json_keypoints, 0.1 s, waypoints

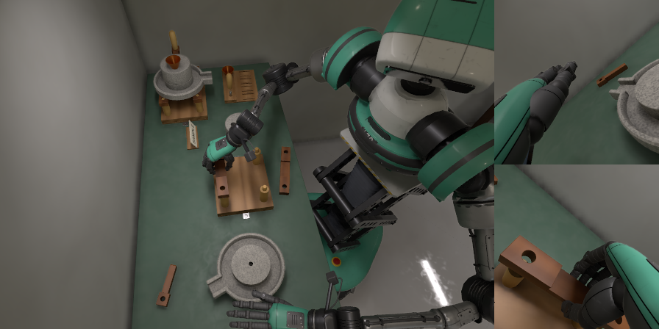R 497 -209 135, 0 0 -100, 97 -26 0, 30, tips 15 25 124, 21 70 126, 4 70 125, -12 69 122, -27 68 110. L 570 250 119, 40 -24 -89, -75 46 -46, 29, tips 55 -104 74, 27 -143 97, 5 -153 102, -18 -145 98, -40 -123 85. Base. Camera 653 324 976, -24 -50 -83, -90 44 0
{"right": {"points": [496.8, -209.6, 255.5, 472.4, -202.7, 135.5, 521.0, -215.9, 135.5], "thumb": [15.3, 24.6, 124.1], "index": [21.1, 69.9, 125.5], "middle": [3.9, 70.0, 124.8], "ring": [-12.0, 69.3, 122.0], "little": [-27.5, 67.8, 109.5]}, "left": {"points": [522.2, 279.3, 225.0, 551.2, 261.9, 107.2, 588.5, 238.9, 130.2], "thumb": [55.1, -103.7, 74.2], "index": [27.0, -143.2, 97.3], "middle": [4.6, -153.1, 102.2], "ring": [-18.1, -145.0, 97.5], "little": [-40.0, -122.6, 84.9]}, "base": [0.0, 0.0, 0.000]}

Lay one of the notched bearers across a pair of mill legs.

{"right": {"points": [497.1, -208.4, 230.3, 480.3, -204.5, 110.3, 513.7, -214.1, 110.4], "thumb": [16.3, 51.6, 115.1], "index": [20.8, 54.4, 121.3], "middle": [4.4, 62.9, 122.1], "ring": [-12.4, 63.6, 120.4], "little": [-27.5, 68.4, 109.5]}, "left": {"points": [522.0, 278.4, 225.4, 551.2, 261.0, 107.8, 588.1, 238.4, 130.4], "thumb": [55.7, -103.6, 74.6], "index": [27.0, -143.3, 97.2], "middle": [4.4, -152.8, 102.2]}}
